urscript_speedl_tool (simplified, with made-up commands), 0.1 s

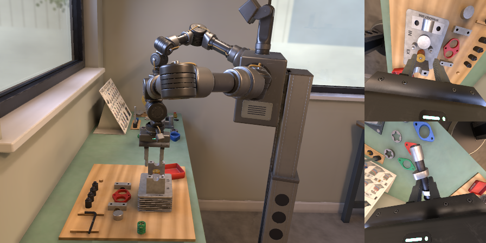R -110 407 1703, 0 100 0, 78 0 -62, 18. L -77 514 1091, -1 100 -1, -100 -1 -5, 42. Base. Camera 1533, 2 30 95, 100 -6 0

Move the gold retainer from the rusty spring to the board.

right: speedl(in_tool([0.000, 0.000, 0.000, 0.00, 0.00, 0.00]), a=5)
right: rq_move(237)
left: speedl(in_tool([-0.020, -0.012, 0.043, 0.00, 0.00, 0.00]), a=5)
left: rq_move(157)
set_base([0.000, 0.000, 0.00])
